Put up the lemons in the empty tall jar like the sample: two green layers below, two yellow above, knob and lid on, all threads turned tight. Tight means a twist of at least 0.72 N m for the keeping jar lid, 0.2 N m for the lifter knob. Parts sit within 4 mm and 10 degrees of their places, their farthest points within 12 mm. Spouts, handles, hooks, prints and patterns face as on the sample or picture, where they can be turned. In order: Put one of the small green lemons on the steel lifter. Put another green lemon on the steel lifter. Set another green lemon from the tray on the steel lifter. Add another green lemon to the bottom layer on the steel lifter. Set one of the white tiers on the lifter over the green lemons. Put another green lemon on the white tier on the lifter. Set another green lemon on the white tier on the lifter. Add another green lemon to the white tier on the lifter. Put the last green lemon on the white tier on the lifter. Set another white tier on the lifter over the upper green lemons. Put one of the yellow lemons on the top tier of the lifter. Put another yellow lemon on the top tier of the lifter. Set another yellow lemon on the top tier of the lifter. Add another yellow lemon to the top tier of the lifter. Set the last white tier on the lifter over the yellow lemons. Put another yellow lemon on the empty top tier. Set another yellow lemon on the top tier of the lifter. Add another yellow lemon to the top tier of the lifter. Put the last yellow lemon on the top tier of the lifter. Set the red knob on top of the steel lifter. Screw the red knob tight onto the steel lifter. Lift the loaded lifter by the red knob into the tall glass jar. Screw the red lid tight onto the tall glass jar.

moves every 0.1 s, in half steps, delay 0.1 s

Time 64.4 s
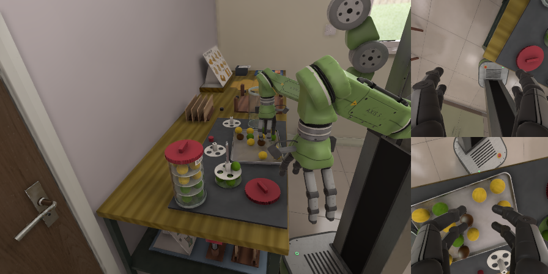C530 R565640483505599490451494413046t518469646i518531647m482531647r482468647e630596461 L552603351500600500487500599126t518574647i518426647m482426647r482574647e622568366

R557514584497538482500
R546512564499530486500
R531510541501520490500
R516506521
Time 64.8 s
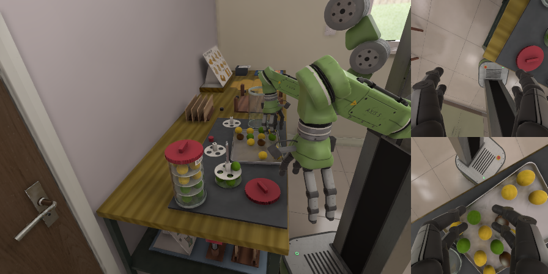C530 R576643499513598485430498429046t518469646i518531647m482531647r482468647e626594459 L552602351500600500487500599126t518574647i518426647m482426647r482574647e622568366

hold
R502500501501500498500
hold
hold
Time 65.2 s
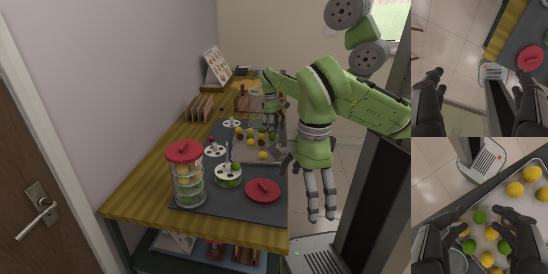C530 R577643501514598485428500431046t518469646i518531647m482531647r482468647e625594459 L552602351500600500487500599126t518574647i518426647m482426647r482574647e622568366

R501518498 L503500500
R503536497e507512495
R503542497
R505538497 L500500500
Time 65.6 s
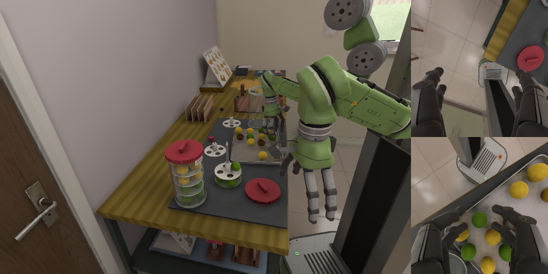C530 R577648500515598485428500431046t518469646i518531647m482531647r482468647e625595459 L552603351500600500487500599126t518574647i518426647m482426647r482574647e622568366

R504522498502500501500
hold
hold
hold
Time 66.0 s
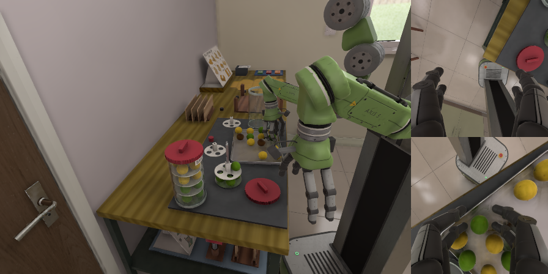C530 R577653500514598485428500431046t518469646i518531647m482531647r482468647e626597458 L552603351500600500487500599126t518574647i518426647m482426647r482574647e622568366

hold
R500500500t500502500i500497500m500497500r500503500
R500502500t500508500i500495500m500491500r500509500
Rt500510500i500495500m500495500r500507500
R503500500t500504500i500495500m500494500r500506500
Rt500504500i500495500m500499500r500501500
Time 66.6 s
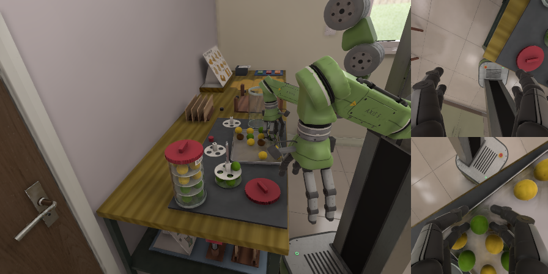C530 R577653500514598485428500431036t518475646i518527647m482526647r482474647e626597458 L552603351500600500487500599126t518574647i518426647m482426647r482574647e622568366

Ri500495500
Rt500504499i500496498m500494498r500506498
Rt500506498i500492497m500489496r500512496
Rm500488496
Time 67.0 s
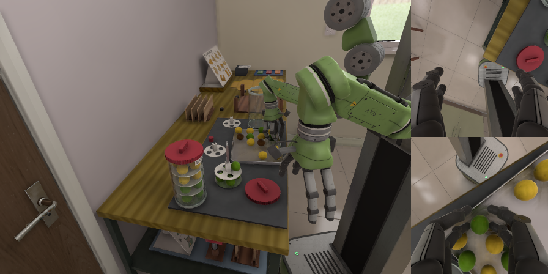C530 R577653500514598485428500431027t518479646i518522646m482525647r482475647e626597458 L552603351500600500487500599126t518574647i518426647m482426647r482574647e622568366

Rm500489497r500511497
R502496501
R502488501
R501472498
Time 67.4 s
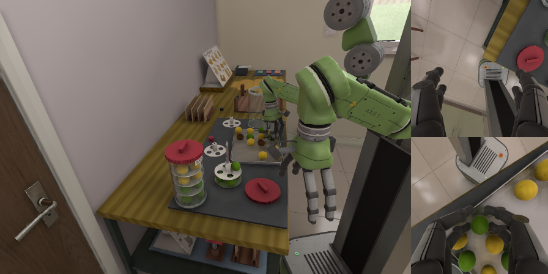C530 R577653500514598485428500431016t518484644i518516644m482524646r482476646e626597458 L552603351500600500487500599126t518574647i518426647m482426647r482574647e622568366

R501458498
R501454498
R498458493
R488470477502502501500e508480499
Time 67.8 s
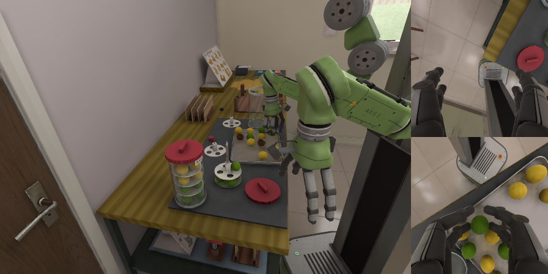C530 R577645500514598485428500431015t518484644i518515644m482524646r482476646e626594459 L552603351500600500487500599126t518574647i518426647m482426647r482574647e622568366

R478480458
R470486436502504504500
R463490420503506505500
R456492409505508507500
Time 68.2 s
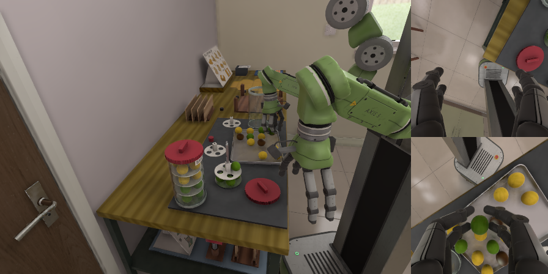C530 R572640491513598487427500432015t518484644i518515644m482524646r482476646e629592459 L552603351500600500487500599126t518574647i518426647m482426647r482574647e622568366

R454492402505512507500
R454492399505516507500
R452492398506518508500
R449492395506520508500
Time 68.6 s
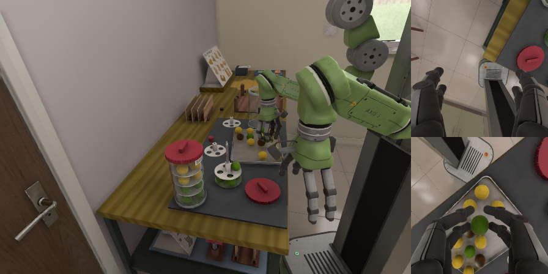C530 R562638470508599491421501438015t518484644i518515644m482524646r482476646e631596464 L552603351500600500487500599126t518574647i518426647m482426647r482574647e622568366

R445490394506522508500
R442490395506524508500
R438488396506526508500
R430486400508528506500
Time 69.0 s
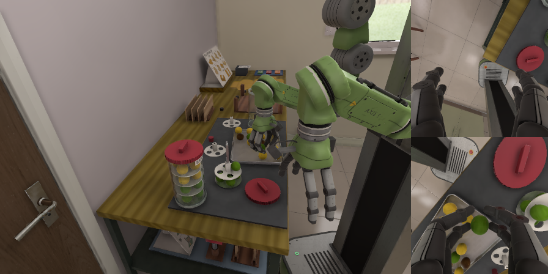C530 R550637447501600498412500452015t518484644i518515644m482524646r482476646e620599466 L552603351500600500487500599126t518574647i518426647m482426647r482574647e622568366

R425484406508526506500
R417482412508524506500
R413480423509522505500
R418482439509516502500
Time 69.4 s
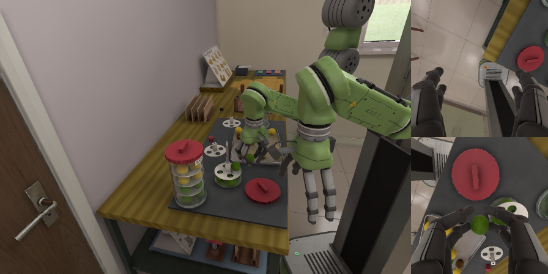C530 R534634427498600505405499470015t518484644i518515644m482524646r482476646e600598457 L552603351500600500487500599126t518574647i518426647m482426647r482574647e622568366

R427488460507510501500
R450500482
R474514499502502504500
R488530511
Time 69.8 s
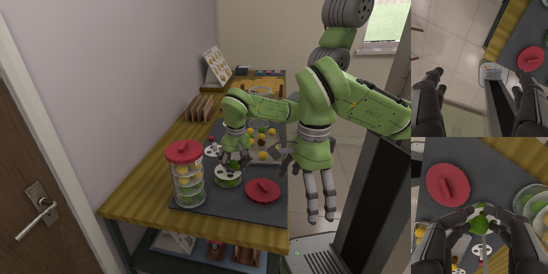C530 R518633417499599511403501478015t518484644i518515644m482524646r482476646e584592447 L552603351500600500487500599126t518574647i518426647m482426647r482574647e622568366

R497540516
R497542516
R500538513500500500500
R499520507
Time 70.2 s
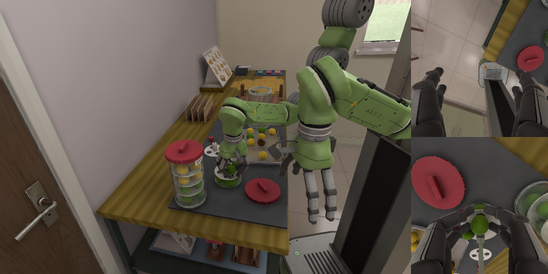C530 R517641419497599512402500478015t518484644i518515644m482524646r482476646e585593448 L552603351500600500487500599126t518574647i518426647m482426647r482574647e622568366

hold
hold
hold
hold
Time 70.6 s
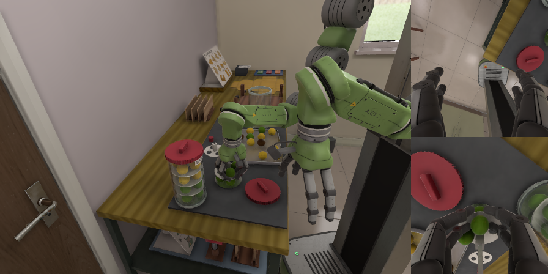C530 R516644420497599512402500478015t518484644i518515644m482524646r482476646e585593448 L552603351500600500487500599126t518574647i518426647m482426647r482574647e622568366

hold
R503498503
hold
hold
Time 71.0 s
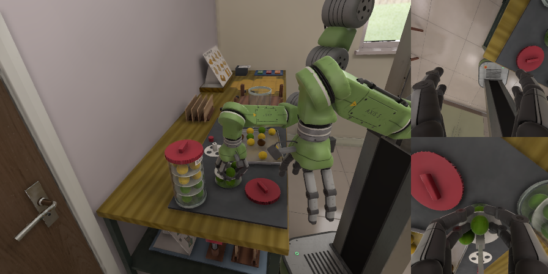C530 R516644420497599512402500478015t518484644i518515644m482524646r482476646e585594448 L552603351500600500487500599126t518574647i518426647m482426647r482574647e622568366

hold
R502498501t500499501i500501501m500491498r500509498
Rt500493501i500507501m500498499r500503499
Rt500487502i500513502m500504500r500495500
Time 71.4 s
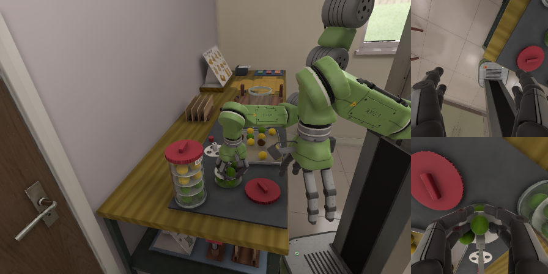C530 R516643420497599512402500478017t518484645i518516644m482524646r482476646e585594449 L552603351500600500487500599126t518574647i518426647m482426647r482574647e622568366

Rt500486501i500514502m500507500r500493500
Rt500491501m500507500r500493500
Rm500504500
Rr500498500
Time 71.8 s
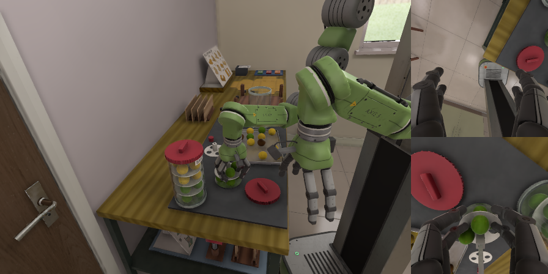C530 R516643420497599512402500478044t518470646i518529646m482531646r482470646e585594449 L552603351500600500487500599126t518574647i518426647m482426647r482574647e622568366

hold
R503488497i500501500
R504470493
R505456488
R506450487
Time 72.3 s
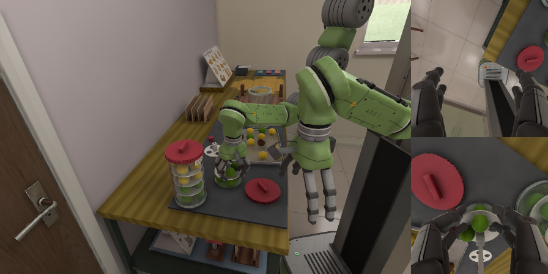C530 R516640419497599512402500478046t518469647i518531646m482531646r482469646e585593448 L552603351500600500487500599126t518574647i518426647m482426647r482574647e622568366

R508454491500494500500
R514470502501484498500
R524486518503468497500
R537494534503448497500 L503498503
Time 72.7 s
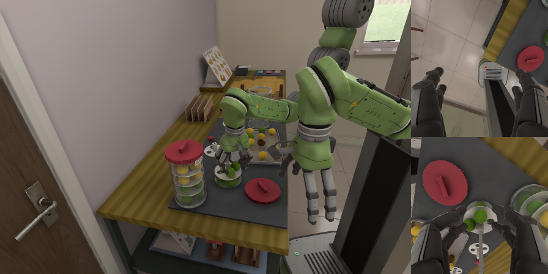C530 R518632417497599512404500473046t518469647i518531646m482531646r482469646e585592447 L552603351500600500487500599126t518574647i518426647m482426647r482574647e622568366

R545500546504434498500
R546502554505430497500
R539504559509428495500
R534506559511428493500
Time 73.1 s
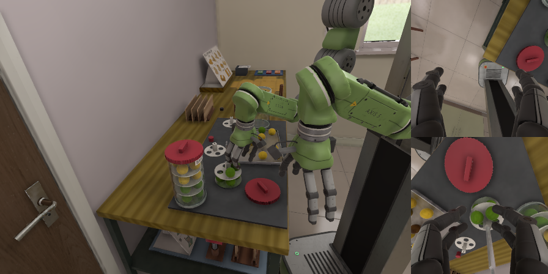C530 R527631426493599512426503433046t518469647i518531646m482531646r482469646e595595453 L552603351500600500487500599126t518574647i518426647m482426647r482574647e622568366

R531508562512428492500
R527508564515430492500
R525508567515430492500
R523508569516430490500
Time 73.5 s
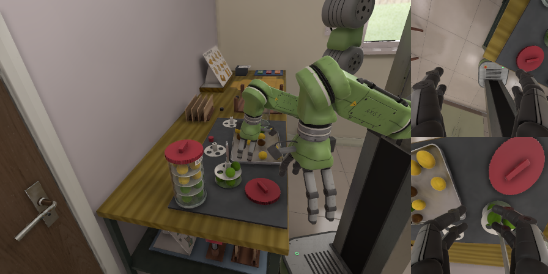C530 R533633440490598516472513405046t518469647i518531646m482531646r482469646e606597460 L552603351500600500487500599126t518574647i518426647m482426647r482574647e622568366

R521508572516430490500
R519510573516430487500
R518510575517430486500
R515508575518432484500
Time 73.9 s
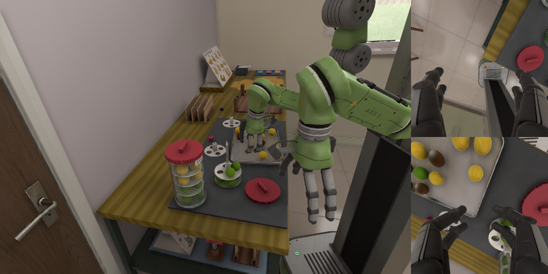C530 R538635456488597521525523406046t518469647i518531646m482531646r482469646e615597465 L552603351500600500487500599126t518574647i518426647m482426647r482574647e622568366

R514510580518432484500
R515510582520432483500
R516508581519432480500
R516508581518434478500
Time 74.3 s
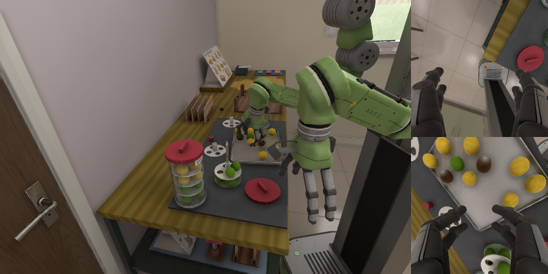C530 R541637474488595527571528436046t518469647i518531646m482531646r482469646e622596466 L552603351500600500487500599126t518574647i518426647m482426647r482574647e622568366

R516510584518436478500
R516510584518438478500
R516510584518440476500
R517512582518440476500
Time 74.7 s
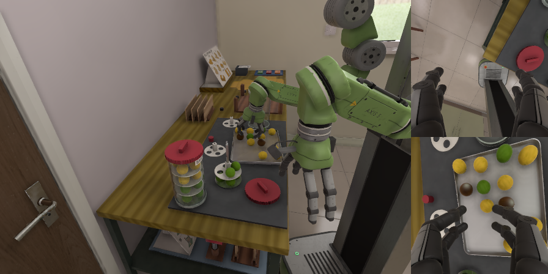C530 R544639492489594533596519481046t518469647i518531646m482531646r482469646e626595465 L552603351500600500487500599126t518574647i518426647m482426647r482574647e622568366

R516514571515448479500
R513514550511462483500
R508510530507476488500
R504504511504490495500
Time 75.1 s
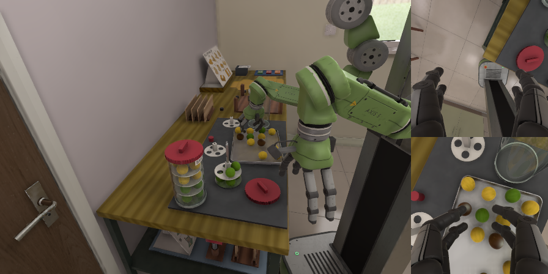C530 R547642507490592538598502520046t518469647i518531646m482531646r482469646e627594463 L552603351500600500487500599126t518574647i518426647m482426647r482574647e622568366

R502500501
hold
hold
hold
hold
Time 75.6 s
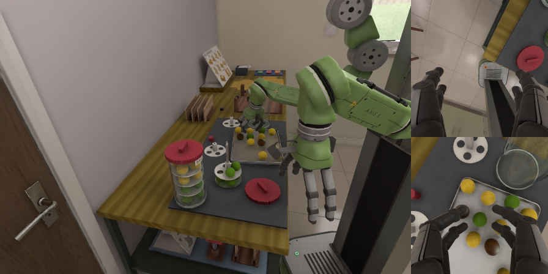C530 R547643509490591540597500524046t518469647i518531646m482531646r482469646e627595463 L552603351500600500487500599126t518574647i518426647m482426647r482574647e622568366

R501500498
hold
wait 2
R502518504
R501536508
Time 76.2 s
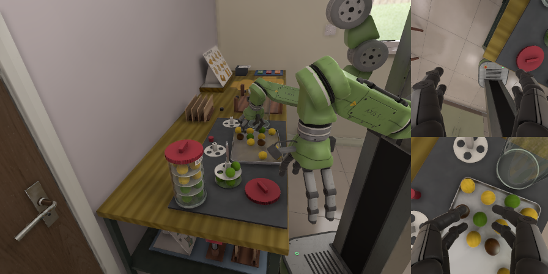C530 R547643508490591540597500524046t518469647i518531646m482531646r482469646e627595463 L552603351500600500487500599126t518574647i518426647m482426647r482574647e622568366

R499542510
R502538510
R503522505
hold
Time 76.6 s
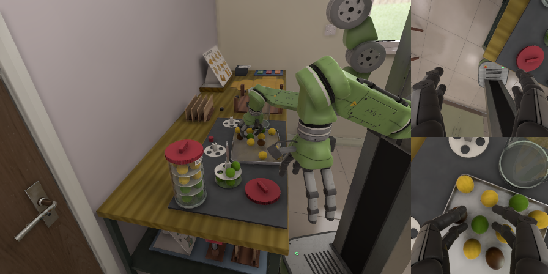C530 R547651510490591539597500524046t518469647i518531646m482531646r482469646e627596463 L552603351500600500487500599126t518574647i518426647m482426647r482574647e622568366

R501500498
hold
hold
hold
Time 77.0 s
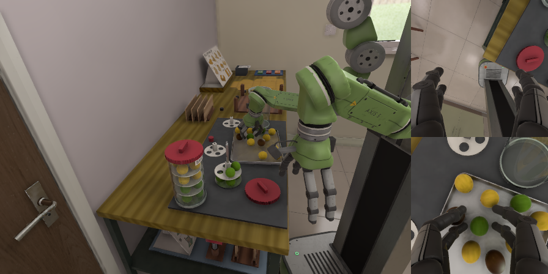C530 R547652511490591540597500524046t518469647i518531646m482531646r482469646e627596463 L552603351500600500487500599126t518574647i518426647m482426647r482574647e622568366

Rt500503500i500497500m500497500r500503500
R502500501t500509500i500491500m500492500r500508500
Rt500502500i500498500m500498500r500502500
R503500500t500505499i500492499m500492499r500508499
Rt500503500i500497500m500497500r500503500
Rt500505500i500496500m500496500r500504500
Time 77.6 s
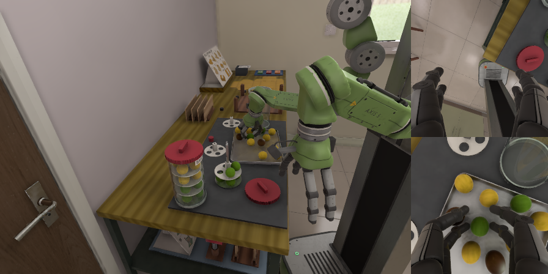C530 R547653511490591540597500524036t518474646i518526646m482527646r482473646e627596463 L552603351500600500487500599126t518574647i518426647m482426647r482574647e622568366

Rt500499500i500500501m500499500r500501500
Rt500502499i500495499m500494499r500506499
Rt500504498i500491497m500490497r500510497
Ri500492497
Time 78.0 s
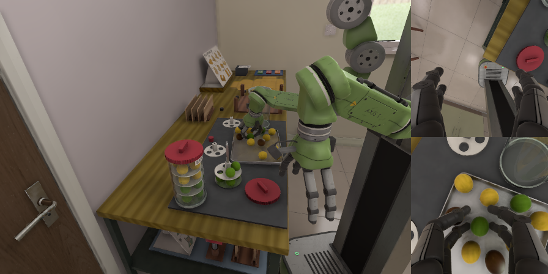C530 R547653511490591540597500524028t518478646i518521646m482525647r482475647e627596463 L552603351500600500487500599126t518574647i518426647m482426647r482574647e622568366

R502496501t500505499i500494498m500489497r500511497
R500488500
R501472498
R503458500
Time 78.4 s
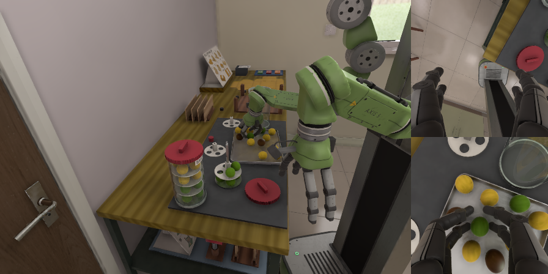C530 R547651511490591539597500524015t518483645i518514644m482524646r482476646e627596463 L552603351500600500487500599126t518574647i518426647m482426647r482574647e622568366

R501450498498500499500
R496448492496500499500
R483458470491500498500
R468472448487500497500
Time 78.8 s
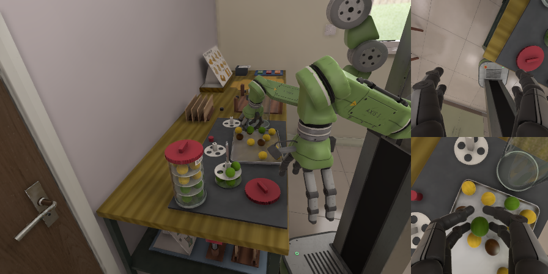C530 R546640509490592537597500524014t518484645i518513644m482524646r482476646e626594463 L552603351500600500487500599126t518574647i518426647m482426647r482574647e622568366

R453482425481502495500
R443486409477502494500
R440486400475502495500
R440486400474502497500
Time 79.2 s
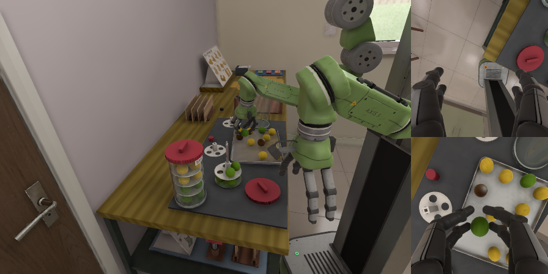C530 R535637491494597524597500523014t518484645i518513644m482524646r482476646e615593466 L552603351500600500487500599126t518574647i518426647m482426647r482574647e622568366

R441484402473502495500
R441480402474502494500
R441480402475502495500
R442482405475502495500
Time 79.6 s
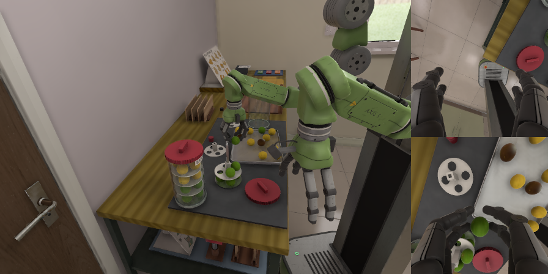C530 R522633469499600506598500521014t518484645i518513644m482524646r482476646e600590466 L552603351500600500487500599126t518574647i518426647m482426647r482574647e622568366

R448486412475502495500
R456492424478502498500
R474510447486500498500
R490528468492500501500
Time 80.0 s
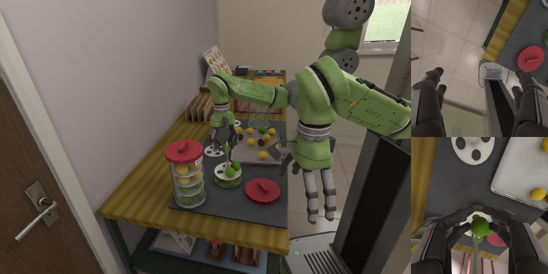C530 R511631450502600491598500520014t518484645i518513644m482524646r482476646e586587463 L552603351500600500487500599126t518574647i518426647m482426647r482574647e622568366

R501540480494500501500
R504544485
R505542488
R503536490
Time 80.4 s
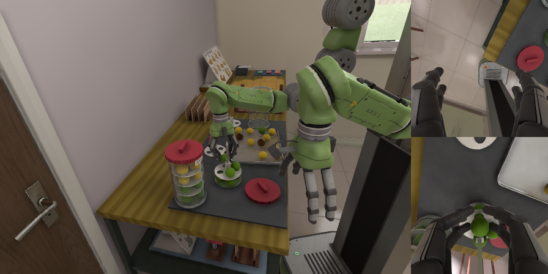C530 R511640446503599488598499520014t518484645i518513644m482524646r482476646e585589462 L552603351500600500487500599126t518574647i518426647m482426647r482574647e622568366

R502520494
R503506500
hold
hold
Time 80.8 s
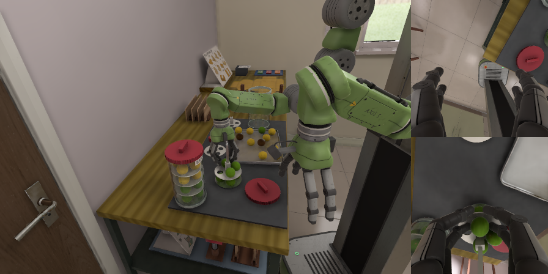C530 R511644445503599488598500520014t518484645i518513644m482524646r482476646e586590462 L552603351500600500487500599126t518574647i518426647m482426647r482574647e622568366

hold
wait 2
Rt500496500i500504501m500494498r500506498
Rt500490502i500512503m500501500r500499500
Rt500486502i500517503m500506500r500494500
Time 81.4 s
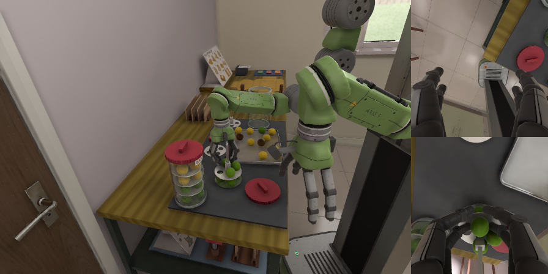C530 R511644445503599488598500520015t518483645i518514644m482524646r482476646e586590462 L552603351500600500487500599126t518574647i518426647m482426647r482574647e622568366

Rm500507501r500493501
Rm500506500
Ri500504500m500503500r500497500
hold
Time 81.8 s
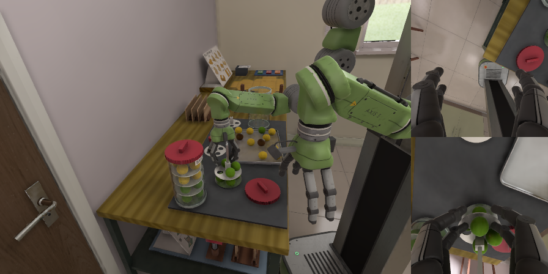C530 R511644445503599488598500520044t518470646i518529647m482531647r482469647e586590462 L552603351500600500487500599126t518574647i518426647m482426647r482574647e622568366

R502496501
R501478506
R500458513
R499448517
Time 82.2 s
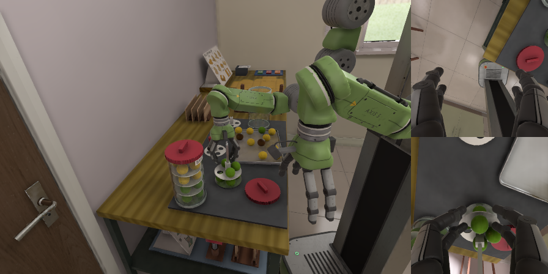C530 R511641445502599488598500520046t518469647i518531647m482531646r482468646e585590462 L552603351500600500487500599126t518574647i518426647m482426647r482574647e622568366

R500444518503500500500
R511456527508500499500
R526474537516500500500
R537492546521500499500
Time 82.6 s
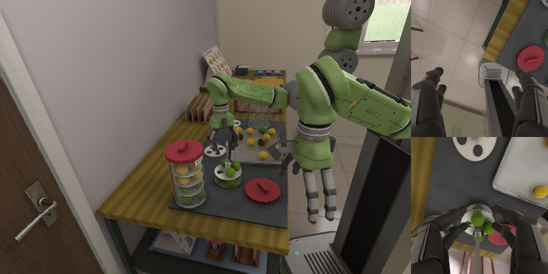C530 R512631451502600492598499520046t518469647i518531647m482531646r482468646e585587463 L552603351500600500487500599126t518574647i518426647m482426647r482574647e622568366

R543502551524498499500
R545508553525498498500
R545510556525498498500
R550512562528498500500
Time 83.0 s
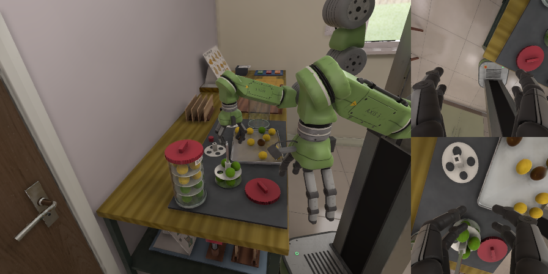C530 R521632463503600510598496521046t518469647i518531647m482531646r482468646e593587464 L552603351500600500487500599126t518574647i518426647m482426647r482574647e622568366

R559514573534498500500
R570516582538498498500
R576516590541498498500
R578516594543498499500
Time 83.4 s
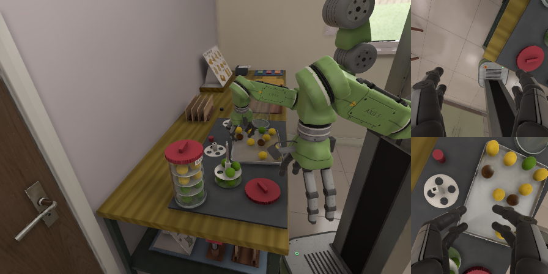C530 R534635480503594534597490520046t518469647i518531647m482531646r482468646e606590465 L552603351500600500487500599126t518574647i518426647m482426647r482574647e622568366

R578516597543500499500
R578514597544500497500
R577514595545498499500
R575516591544498497500
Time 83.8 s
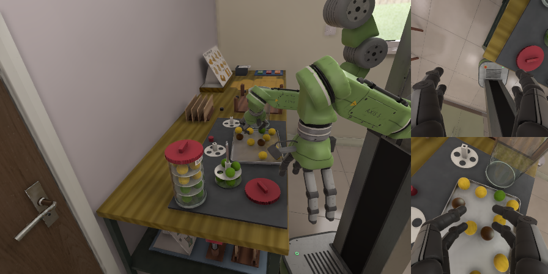C530 R551637502503579562597483517046t518469647i518531647m482531646r482468646e624592466 L552603351500600500487500599126t518574647i518426647m482426647r482574647e622568366

R567518585540498499500
R548522564530498499500
R529524540518500500500
R513516519510500501500
